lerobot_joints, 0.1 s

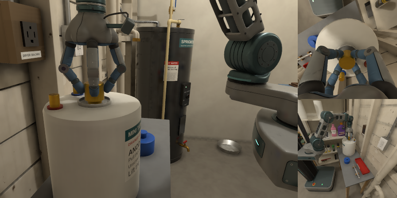R joints 23 -64 28 76 1 75 3, 549 223 289, 0 0 -100, 80 60 0, 37, tips 0 -27 155, 26 0 156, 0 28 157, -30 0 157. Torso joints 583. Camera 263 590 399, 36 -89 -29, -92 -38 4
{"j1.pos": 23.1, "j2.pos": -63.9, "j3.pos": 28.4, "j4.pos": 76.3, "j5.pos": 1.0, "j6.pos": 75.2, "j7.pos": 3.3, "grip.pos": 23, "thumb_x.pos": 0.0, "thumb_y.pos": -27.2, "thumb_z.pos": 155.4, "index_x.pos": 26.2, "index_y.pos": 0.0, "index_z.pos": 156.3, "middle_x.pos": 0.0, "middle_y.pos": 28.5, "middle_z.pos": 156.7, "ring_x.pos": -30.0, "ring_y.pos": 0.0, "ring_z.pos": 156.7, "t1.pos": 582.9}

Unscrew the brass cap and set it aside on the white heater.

{"j1.pos": 23.3, "j2.pos": -63.9, "j3.pos": 29.0, "j4.pos": 75.0, "j5.pos": 0.7, "j6.pos": 76.1, "j7.pos": -24.2, "grip.pos": 14, "thumb_x.pos": 0.0, "thumb_y.pos": 11.0, "thumb_z.pos": 128.4, "index_x.pos": -27.6, "index_y.pos": 0.0, "index_z.pos": 107.3, "middle_x.pos": 0.0, "middle_y.pos": -27.5, "middle_z.pos": 105.2, "ring_x.pos": 27.0, "ring_y.pos": 0.0, "ring_z.pos": 106.8, "t1.pos": 583.0}
